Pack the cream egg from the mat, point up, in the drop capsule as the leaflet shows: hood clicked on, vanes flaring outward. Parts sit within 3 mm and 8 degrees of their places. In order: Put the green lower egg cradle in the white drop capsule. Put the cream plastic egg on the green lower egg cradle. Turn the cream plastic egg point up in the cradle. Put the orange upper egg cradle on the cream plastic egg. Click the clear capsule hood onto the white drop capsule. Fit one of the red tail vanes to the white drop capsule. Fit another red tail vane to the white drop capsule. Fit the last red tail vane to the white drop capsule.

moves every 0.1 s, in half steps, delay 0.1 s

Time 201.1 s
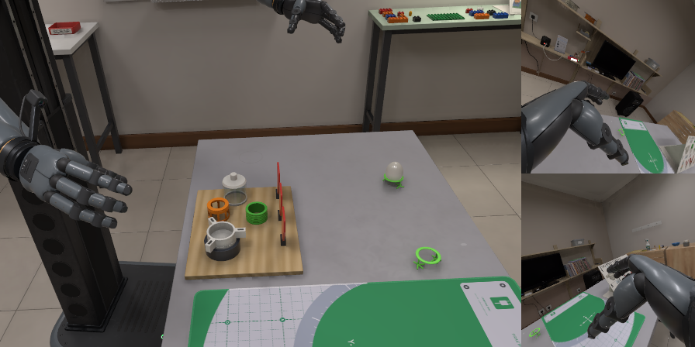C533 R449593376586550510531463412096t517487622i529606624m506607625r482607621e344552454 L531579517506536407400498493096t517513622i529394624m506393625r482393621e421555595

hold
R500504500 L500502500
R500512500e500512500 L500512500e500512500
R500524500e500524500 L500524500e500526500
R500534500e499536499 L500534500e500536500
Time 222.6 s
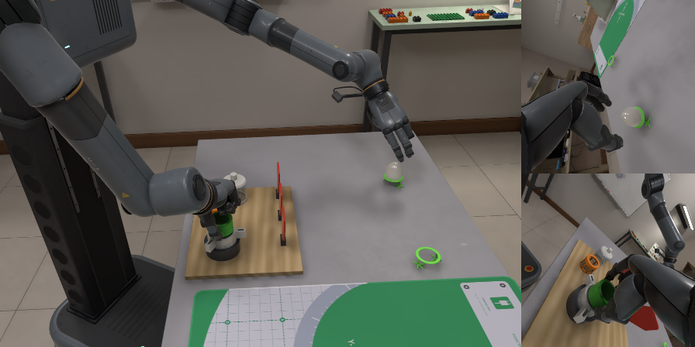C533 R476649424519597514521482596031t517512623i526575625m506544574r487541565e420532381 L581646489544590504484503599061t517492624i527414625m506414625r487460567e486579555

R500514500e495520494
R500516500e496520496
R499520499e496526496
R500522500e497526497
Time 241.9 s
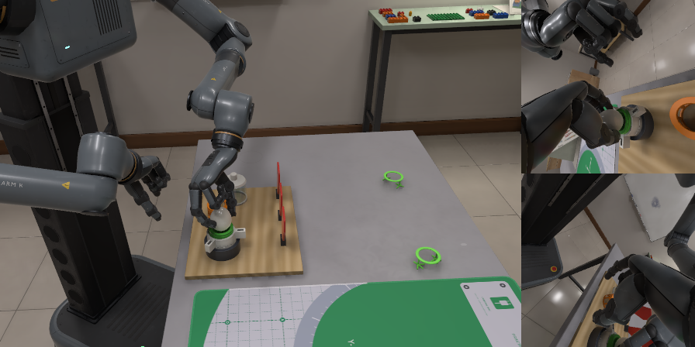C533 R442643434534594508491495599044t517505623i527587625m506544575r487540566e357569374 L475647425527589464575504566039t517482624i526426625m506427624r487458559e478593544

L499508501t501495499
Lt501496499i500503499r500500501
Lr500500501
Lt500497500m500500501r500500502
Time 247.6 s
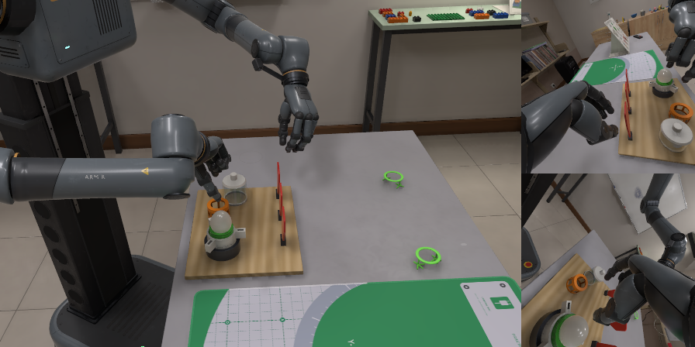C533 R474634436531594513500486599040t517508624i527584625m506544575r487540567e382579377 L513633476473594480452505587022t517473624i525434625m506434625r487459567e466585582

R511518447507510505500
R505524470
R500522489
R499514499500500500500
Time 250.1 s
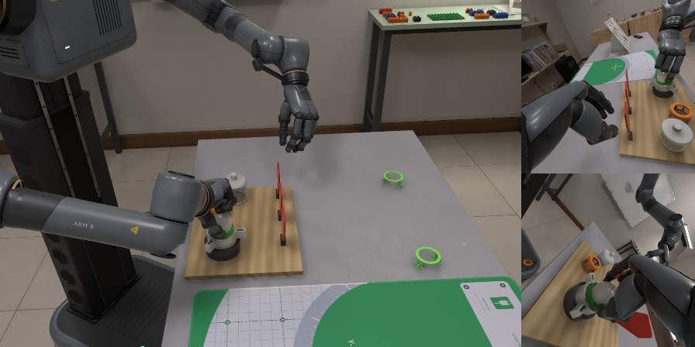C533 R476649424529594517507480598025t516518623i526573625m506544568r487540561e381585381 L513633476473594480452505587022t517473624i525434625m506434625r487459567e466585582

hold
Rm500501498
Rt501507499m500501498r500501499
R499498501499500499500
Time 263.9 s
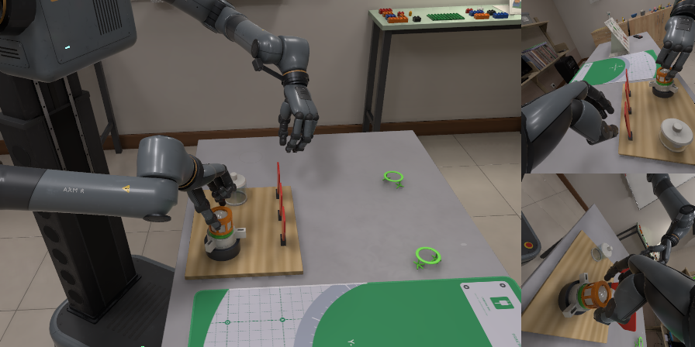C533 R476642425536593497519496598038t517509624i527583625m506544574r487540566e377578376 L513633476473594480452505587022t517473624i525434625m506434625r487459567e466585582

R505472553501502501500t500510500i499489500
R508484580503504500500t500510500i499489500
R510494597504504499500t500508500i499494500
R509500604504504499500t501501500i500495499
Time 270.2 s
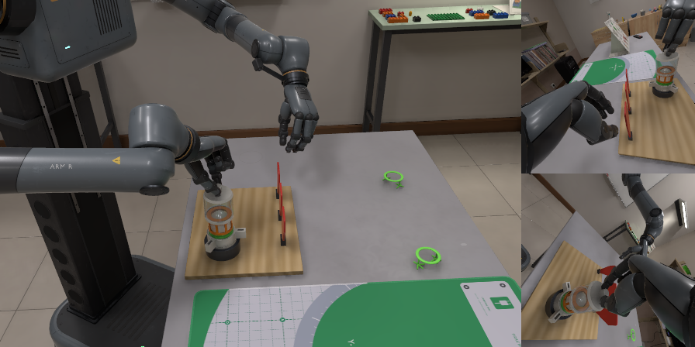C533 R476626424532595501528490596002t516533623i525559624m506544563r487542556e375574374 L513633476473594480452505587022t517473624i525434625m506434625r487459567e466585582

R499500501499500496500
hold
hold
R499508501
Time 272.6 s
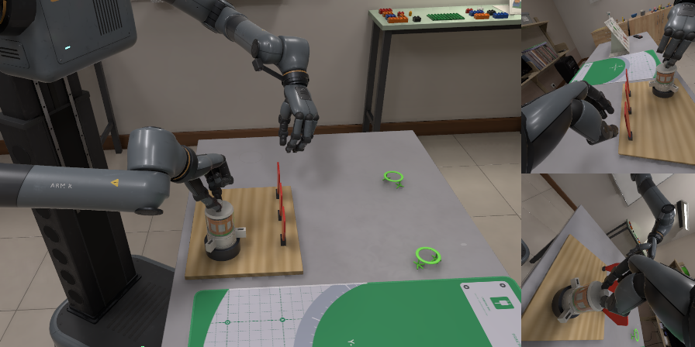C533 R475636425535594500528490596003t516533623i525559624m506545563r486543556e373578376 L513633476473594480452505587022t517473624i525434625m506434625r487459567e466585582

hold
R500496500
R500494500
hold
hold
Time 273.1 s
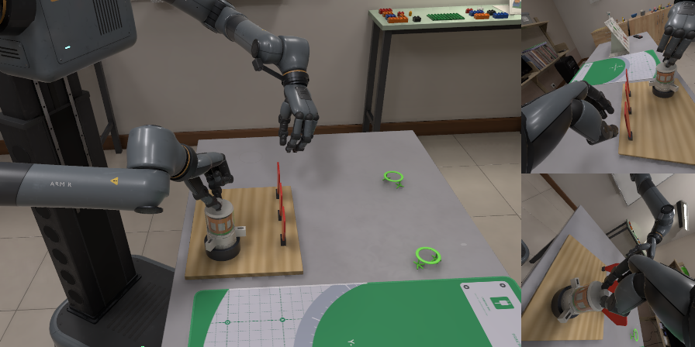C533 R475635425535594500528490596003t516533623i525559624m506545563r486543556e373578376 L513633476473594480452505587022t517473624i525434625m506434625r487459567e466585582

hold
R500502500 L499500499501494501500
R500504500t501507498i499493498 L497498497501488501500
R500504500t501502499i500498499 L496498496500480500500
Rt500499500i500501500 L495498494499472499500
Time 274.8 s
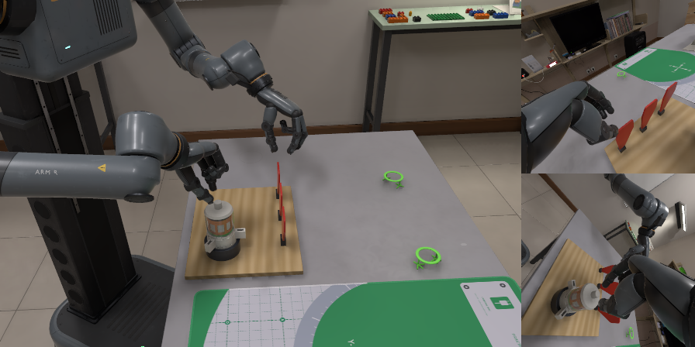C533 R471627422535594500528490596011t516527623i525566625m506543574r487540566e369572373 L509632469497594466402504521022t517473624i525434625m506434625r487459567e443608568

R430438450t500487500i501513500 L492504491501472499500
R430440450 L496506493500476500500
R433444451 L497514497500486500500
R438450454 L499518499500494500500
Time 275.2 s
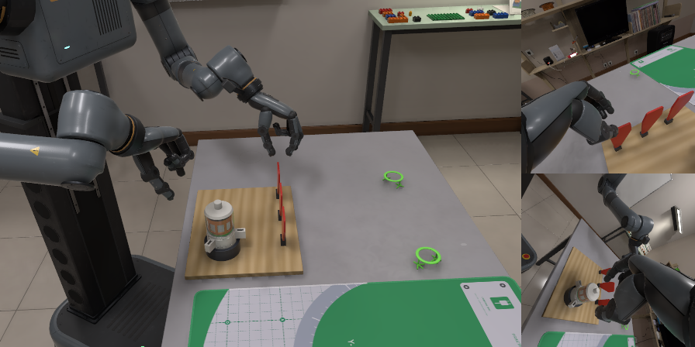C533 R457614411535594500528489595033t516513623i527580625m506543575r487540567e353557372 L508633467504594466400504498022t517473624i525434625m506434625r487459567e438612560

R445460461
R456470470 L500504500
R470484479
R481494485
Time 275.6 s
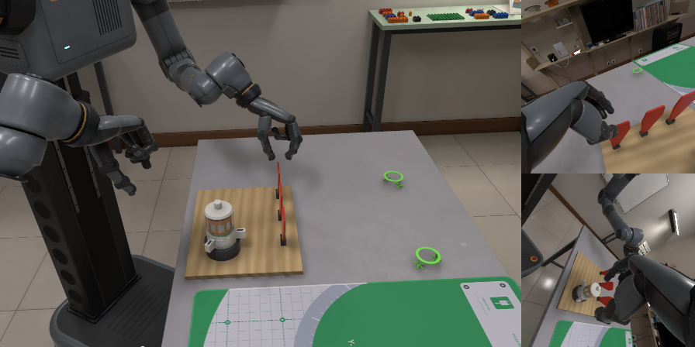C533 R445605403535594500528489595035t516511623i527581625m506543575r487540567e341541375 L508635467505594466400504496022t517473624i525434625m506434625r487459567e437612559

hold
R497500497
hold
hold
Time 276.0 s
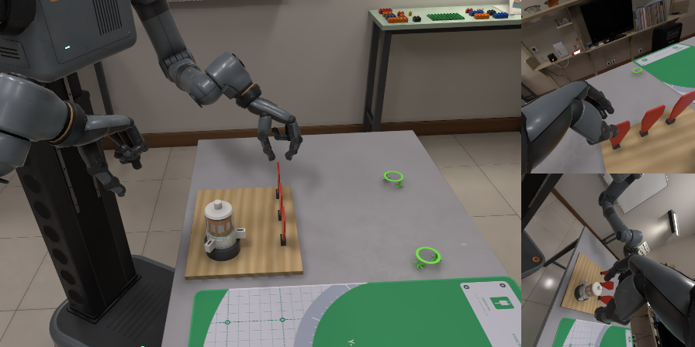C533 R443604401535594500528489595035t516511623i527581625m506543575r487540567e339540376 L508635467505594466400504496022t517473624i525434625m506434625r487459567e437612559

L497510500501500499500
L493522498t500497500i500503500m500503500
L493534498i500503499m500502499
L497538500t501492498i500505499m500504499r500500498
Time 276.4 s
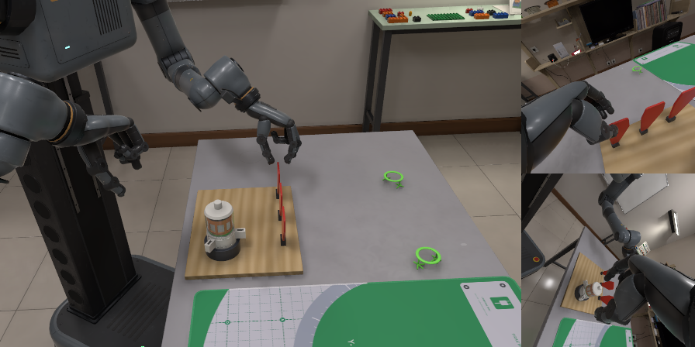C533 R443604401535594500528489595035t516511623i527581625m506543575r487540567e339539376 L507639467506594467400505496020t517472624i525435625m506435625r487459567e436612559

L499534501t500496500i500505500m500504500r500501500
L499522501t500497501
L500510500t499499501i500504501m500504501r500500501
Lt500497500i500505500m500505500
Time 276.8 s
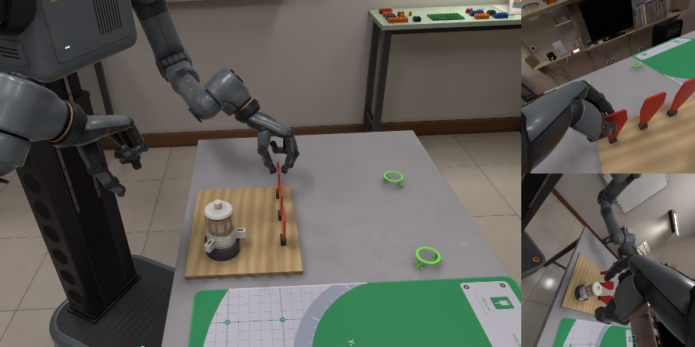C533 R443604401535594500528489595035t516511623i527581625m506543575r487540567e339539376 L507645467506594467400505496010t517467624i525440625m506439624r487460566e434613560

L500500500t500495500i499506500m500505500
Lt500495500i499507500m500505500
Lt500495500m500505500
Lt500496498i500504498m500502499
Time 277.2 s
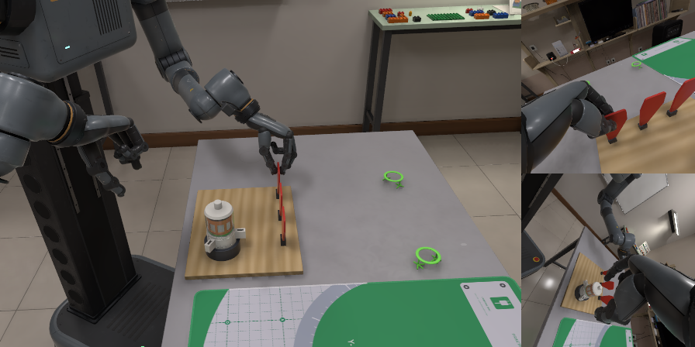C533 R443604401535594500528489595035t516511623i527581625m506543575r487540567e339539376 L507645467506594467400505496002t517463624i524446626m506445625r487460567e434613560

L500498500t501489496i500506497m500504498r500500498
L500486500t502482493i499508496m500506496r500500497
L499470499500502500500t502481493i499509496m500507496
L496464496500510500500i499511496m500508496r500500497e517494509
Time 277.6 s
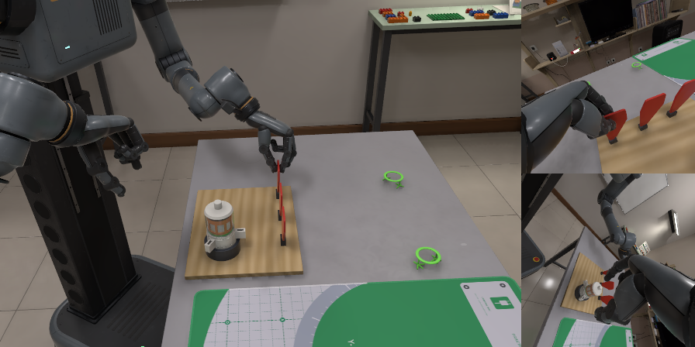C533 R443604401535594500528489595035t516511623i527581625m506543575r487540567e339539376 L507644467506594467400505496000t517462623i524447625m506446624r487460565e434613559

L490468493500522500500r500500497
L485478489499530501500
L483484488499536501500t503482493r500500497
R500500500 L484488485499538501500
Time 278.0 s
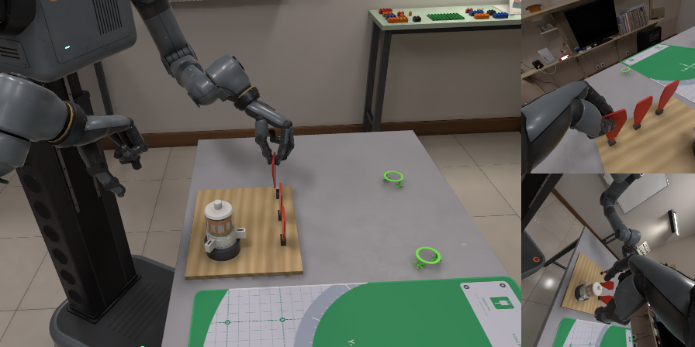C533 R443604401535594500528489595035t516511623i527581625m506543575r487540567e339539376 L504637465500594466401504513000t516462623i524447625m506446624r487460561e438611563

L482490484499540501500
L481492485499540501500r500499497
L481492485497538500500
L482492484497538500500e540474523
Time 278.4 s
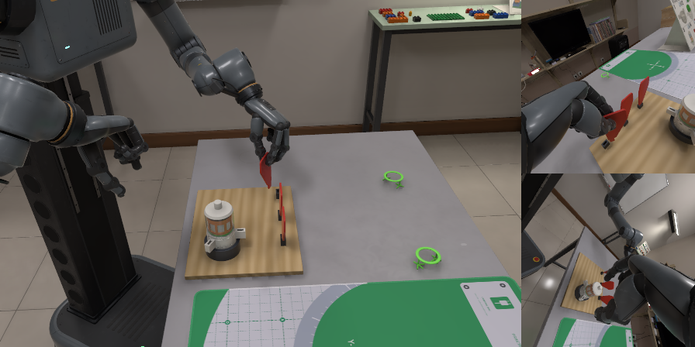C533 R443604401535594500528489595035t516511623i527581625m506543575r487540567e339539376 L500635462489594467409504541000t517462623i524447625m506446624r487459558e444607568

L482494484499538501500
L484494485499538501500r500498499
L482494487499540501500
L481494485499540501500
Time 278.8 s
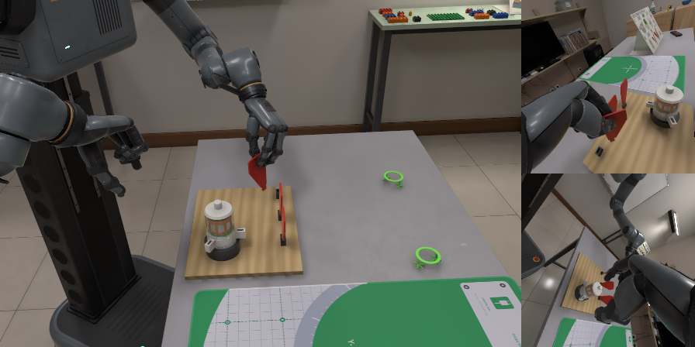C533 R443604401535594500528489595035t516511623i527581625m506543575r487540567e339539376 L496634458480594471424505565000t517462623i524447625m506446624r486458556e453602572

L482494484499538501500
L482494484499538501500
L482494484499538501500
L482494484499538501500
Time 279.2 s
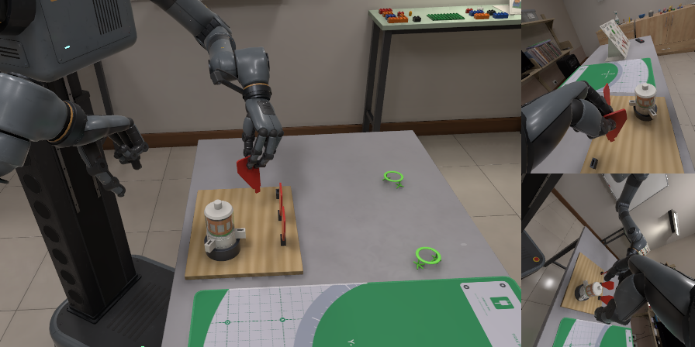C533 R443604401535594500528489595035t516511623i527581625m506543575r487540567e339539376 L491632455472593477446505584000t517462623i524447625m506446624r486457556e463595572

L482494484499540501500
L479492484499540501500
L482494484499538501500
L481494482500538503500
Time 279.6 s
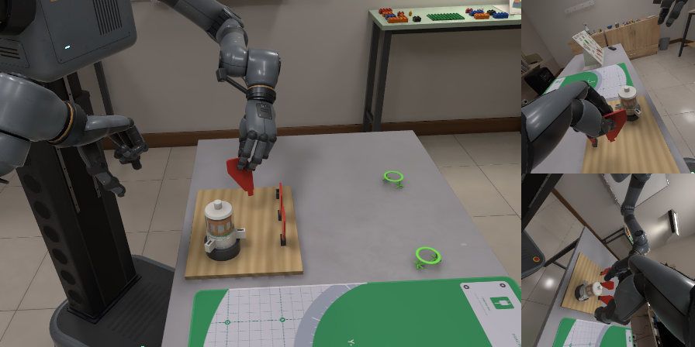C533 R443604401535594500528489595035t516511623i527581625m506543575r487540567e339539376 L487631452466593485473505596000t517462623i524447625m506446624r486457556e472590569

L481494482500538503500
L481492482500538500500
L479492484500540500500
L479494484500540503500
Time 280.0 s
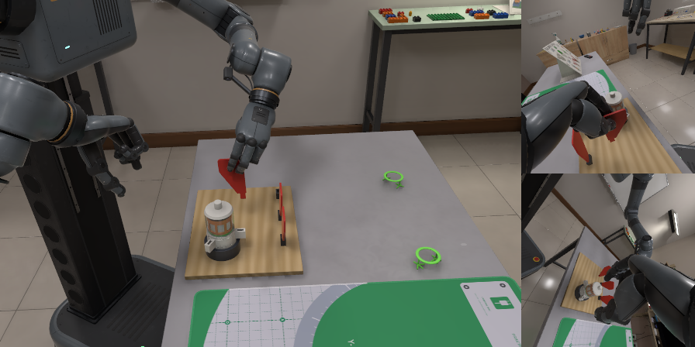C533 R443604401535594500528490595035t516511623i527581625m506543575r487540567e339539376 L483630448462593495501505600000t517462623i524447625m506446624r486457556e478587562

L481494482500538503500
L481492482499538501500
L480492481500538500500
L478494482501538501500
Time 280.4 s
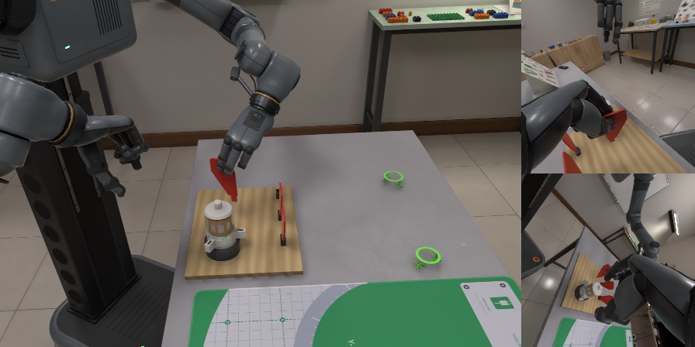C533 R443604401535594500528490595035t516511623i527581625m506543575r487540567e339539376 L479629445461592505526506596000t517462623i524447625m506446624r486457556e483585551

L478494482501538501500
L479494484499538501500
L479494484499538501500
L479496484501538501500
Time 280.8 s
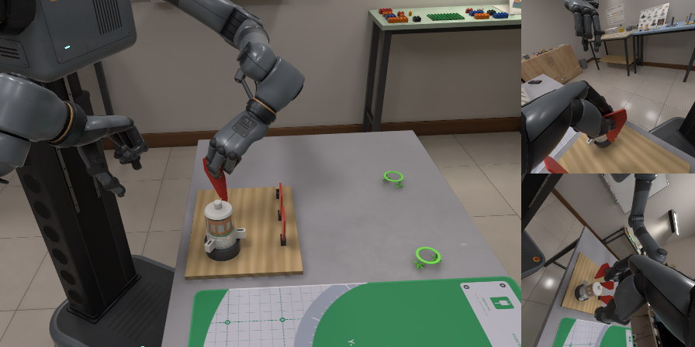C533 R443604401535594500528490595035t516511623i527581625m506543575r487540567e339539376 L474628441464592517555506583000t517462623i524447625m506446624r486457556e486584539

L479496484501538501500
L479498484500536500500
L479500484500534500500
L485502487501530501500
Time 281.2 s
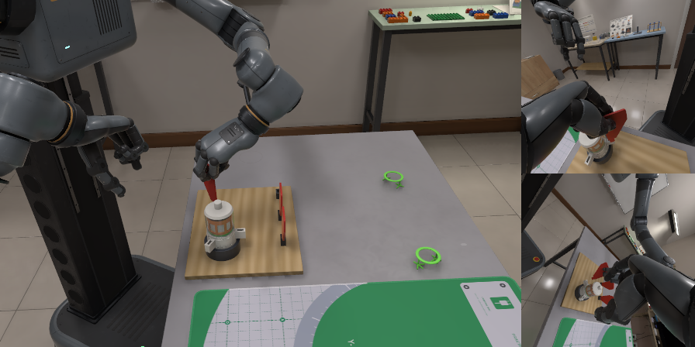C533 R443604401535594500528489595035t516511623i527581625m506543575r487540567e339539376 L470627438469591527576507565000t517462623i524447625m506446624r486457556e486582526

L488504490501524501500
L492512494500514500500
L496518498
L499512501
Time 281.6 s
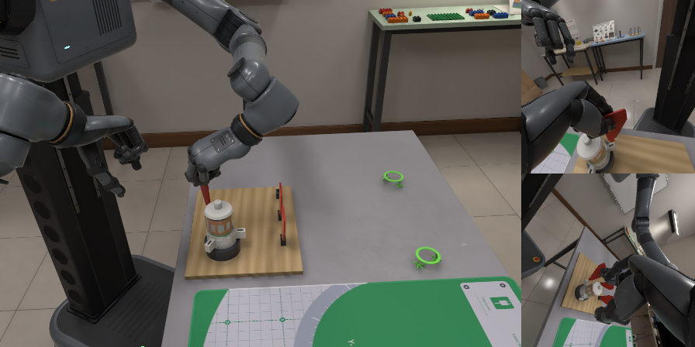C533 R443604401535594500528489595035t516511623i527581625m506543575r487540567e339539376 L468628436473591532584507553000t517462623i524447625m506446624r486457556e485580517

hold
hold
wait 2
L507504496t504483494i499512495m500507497
L513508493
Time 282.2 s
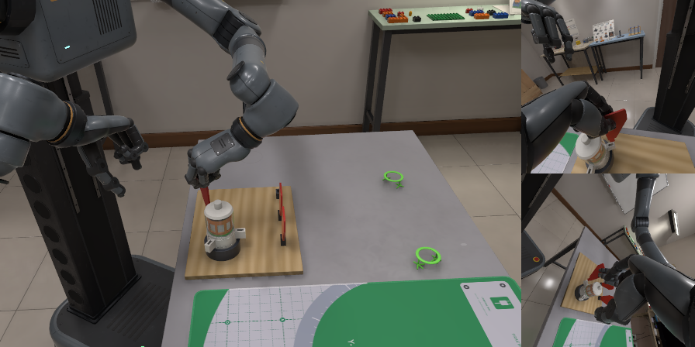C533 R443604401535594500528489595035t516511623i527581625m506543575r487540567e339539376 L467630436473591531585507553000t517462623i524447625m506446624r486457556e484581517

L510510493
L502508496
L497506497
L499508499
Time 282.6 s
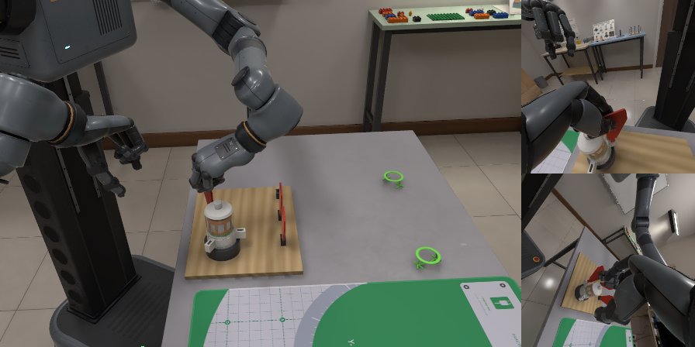C533 R443604401535594500528489595035t516511623i527581625m506543575r487540567e339539376 L469632435473591531585507553000t517462623i524447625m506447624r486457556e484581515

L500510500
L500512500
L500514500
L500514500
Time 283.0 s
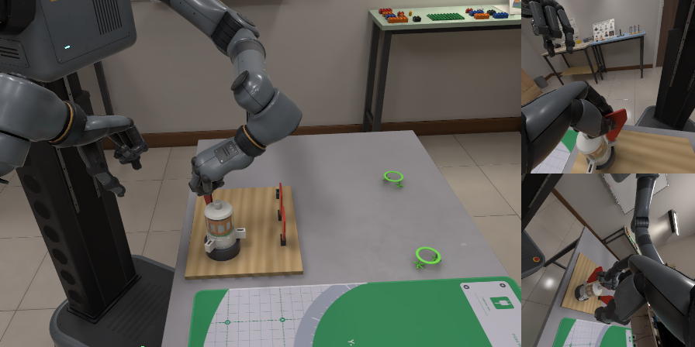C533 R443604401535594500528489595035t516511623i527581625m506543575r487540567e339539376 L469634435473591531585507553000t517462623i524447625m506447624r486457556e483581514

L500510500
L501508499
hold
hold
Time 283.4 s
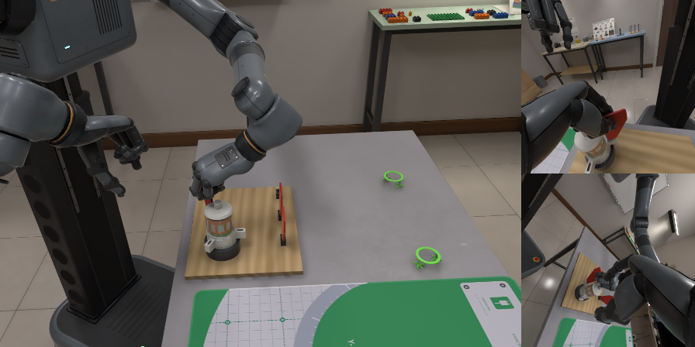C533 R443604401535594500528489595035t516511623i527581625m506543575r487540567e339539376 L469636435473591531585507553000t517462623i524447625m506447624r486457556e482582514

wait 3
Lt501491497i500506498m500503498
Lt501500500i500501500m500501500
Lt500501500i500499500m500499500
Lt500502500i500499500m500498500
